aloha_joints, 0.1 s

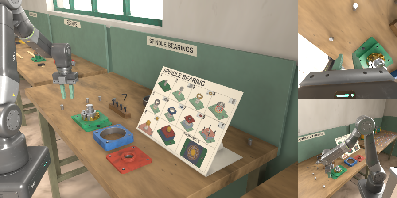R joints -81 28 98 0 54 -2, 188 405 95, 1 0 -100, 99 -11 1, 30. Torso joints 465. Base. Camera 587 -873 576, 0 93 -37, 100 -1 -2
[-1.421, 0.480, 1.715, -0.007, 0.944, -0.033, 0.27, 0.465, 0.000, 0.000, 0.000]

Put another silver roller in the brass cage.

[-1.502, 0.552, 1.656, 0.002, 0.929, -0.018, 0.27, 0.465, 0.000, 0.000, 0.000]
